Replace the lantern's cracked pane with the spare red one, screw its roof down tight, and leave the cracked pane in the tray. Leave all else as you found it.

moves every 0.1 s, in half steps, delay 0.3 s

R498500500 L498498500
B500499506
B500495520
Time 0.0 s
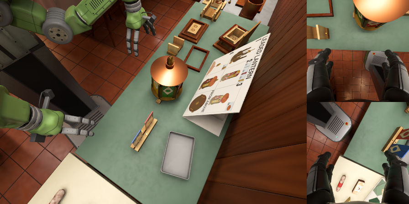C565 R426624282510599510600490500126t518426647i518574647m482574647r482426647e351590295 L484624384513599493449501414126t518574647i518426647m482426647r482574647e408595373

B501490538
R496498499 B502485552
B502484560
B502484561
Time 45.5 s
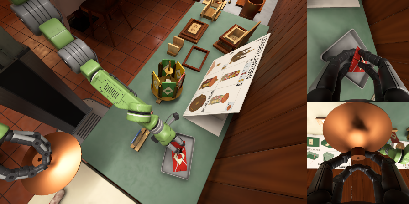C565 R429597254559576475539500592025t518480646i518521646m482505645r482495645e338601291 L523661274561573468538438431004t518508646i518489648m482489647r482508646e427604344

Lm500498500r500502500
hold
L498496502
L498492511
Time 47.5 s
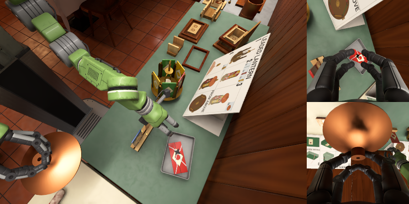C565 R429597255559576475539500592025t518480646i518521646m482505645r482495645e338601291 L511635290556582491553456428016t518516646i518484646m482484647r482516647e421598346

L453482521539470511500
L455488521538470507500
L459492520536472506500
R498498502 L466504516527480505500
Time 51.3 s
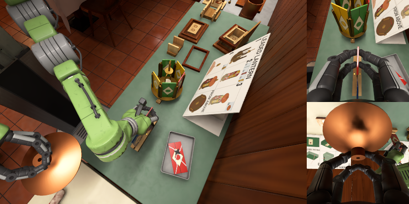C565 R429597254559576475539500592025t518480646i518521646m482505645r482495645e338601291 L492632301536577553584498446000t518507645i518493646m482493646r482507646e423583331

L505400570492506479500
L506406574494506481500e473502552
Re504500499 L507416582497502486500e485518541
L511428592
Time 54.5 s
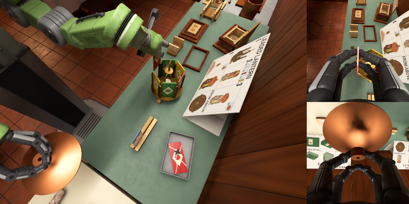C565 R429597255559576475539500592025t518480646i518521646m482505645r482495645e338601290 L501607357533577555586500449000t518507645i518493646m482493646r482507646e418586359

L498508500
L496508501
L496508503
L498510502
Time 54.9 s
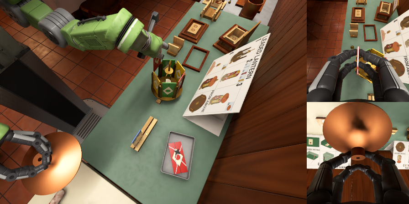C565 R429597255559576475539500592025t518480646i518521646m482505645r482495645e338601290 L501609357533577555586500449000t519507646i518493646m482493646r482507646e418587360

L498508500
L498506500
hold
hold
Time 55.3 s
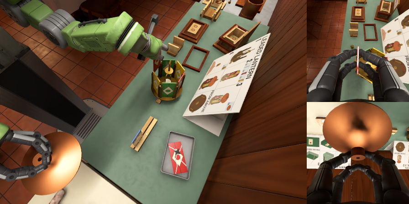C565 R429597255559576475539500592025t518480646i518521646m482505645r482495645e338601290 L501612358533577555586500449000t519507646i518493646m482493646r482507646e417589360

hold
L498518500
L498538500
L498548500
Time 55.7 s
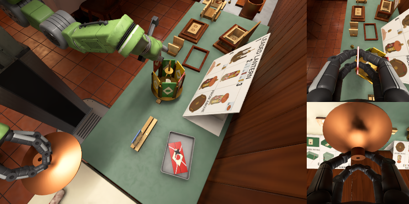C565 R429597255559576475539500592025t518480646i518521646m482505645r482495645e338601290 L501612357533577555586500449000t519507646i518493646m482493646r482507646e417589360

L498546500
L496546503
L496546503
L498546500
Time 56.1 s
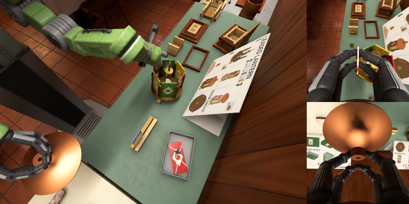C565 R429597255559576475539500592025t518480646i518521646m482505645r482495645e338601290 L501622357533577555586500449000t519507646i518493646m482493646r482507646e416594360

L498544500
L498534500
L498520500
L498514500
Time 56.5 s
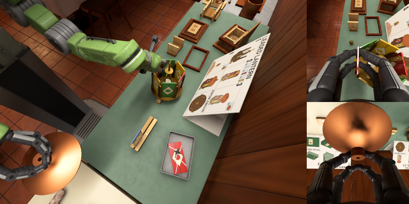C565 R429597255559576475539500592025t518480646i518521646m482505645r482495645e338601290 L501632357532577555586500449000t519507646i518493646m482493646r482507646e415598361

L498514502
hold
hold
L498500500498500500500
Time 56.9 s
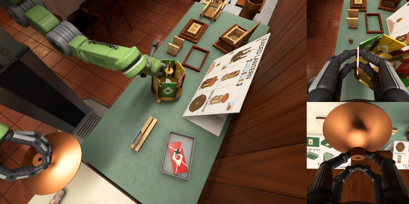C565 R429597255559576475539500592025t518480646i518521646m482505645r482495645e338601290 L501636357533577555586500449000t519507646i518493646m482493646r482507646e415600361

hold
hold
Lt500486493i500523488m500524486r500476487
R501498504500498500500 L498500502500498498500t500495497i500508496m500509496r500491496
R517498523501496494500 Lt500501500i500499500m500499500r500501500
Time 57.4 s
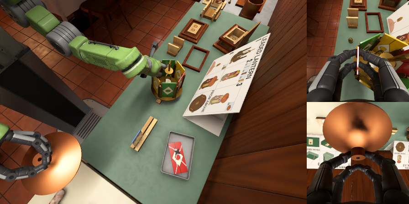C565 R429597255559576475539500592025t518480646i518521646m482505645r482495645e338601290 L501636357533577555586500449000t519507646i518493646m482493646r482507646e415600361

R537498548500492488500 L498496500500500502500t500501500m500499500r500501500
R558498569499490484500 L498474502500502502500t500501500i500498500m500499500r500501500
R570498582500486480500 L498450502t500499500i500501500m500501500r500499500
R576498590500486478500e519518494 L493436505t500503499i500498499m500498499r500502499
R576498592500486478500e509504496 L486438511495494497500t500510500i500490500m500490499r500511499e500484502
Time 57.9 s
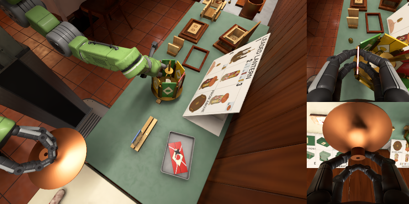C565 R435597261564573477535498593025t519480646i518521646m482505645r482495645e340604289 L501636357532577555586501449002t518509646i518491646m482491647r482509647e415599361

R576498592500486480500 L479460528480470481500t500517500i500483500m500482499r500518499
R576498592499486484500 L474488548465446468500t500517501i500482501m500482500r500519500
R578496591498486488500 L478504555456430461500t500510500i500488500r500512500
R578496593499488492500 L484514556454424462500t500504500m500495500
